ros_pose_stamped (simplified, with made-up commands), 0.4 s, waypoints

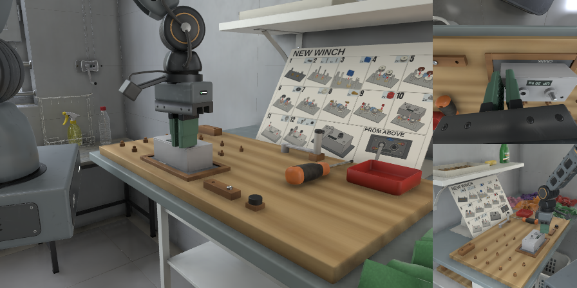R 373 -27 88, 0 0 -100, -51 86 0, 8. Camera 234 -589 219, 33 92 -24, 94 -34 0
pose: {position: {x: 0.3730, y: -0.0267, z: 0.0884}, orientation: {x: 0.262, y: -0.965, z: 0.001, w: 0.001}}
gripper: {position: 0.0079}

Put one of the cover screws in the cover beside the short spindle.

pose: {position: {x: 0.3738, y: -0.0157, z: 0.0881}, orientation: {x: -0.199, y: -0.980, z: 0.001, w: 0.000}}
gripper: {position: 0.0000}
